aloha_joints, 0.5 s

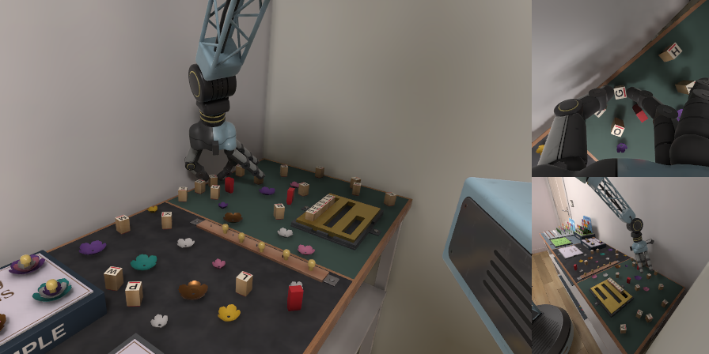R joints -53 65 -19 72 11 27 109, 762 576 39, 35 7 -93, 33 -94 5, 20, tips 0 -23 176, 30 121 160, 0 20 178, -30 125 157. Torso joints 587. Base. Camera -102 374 394, 93 6 -37, 9 -99 6
[-0.933, 1.131, -0.335, 1.255, 0.190, 0.478, 1.900, 0.13, 0.000, -0.023, 0.176, 0.030, 0.121, 0.160, 0.000, 0.020, 0.178, -0.030, 0.125, 0.157, 0.587, 0.000, 0.000, 0.000]

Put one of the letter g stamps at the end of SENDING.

[-0.933, 1.132, -0.335, 1.255, 0.190, 0.478, 1.900, 0.00, 0.000, 0.004, 0.164, 0.030, 0.116, 0.165, 0.000, -0.019, 0.158, -0.030, 0.116, 0.164, 0.587, 0.000, 0.000, 0.000]
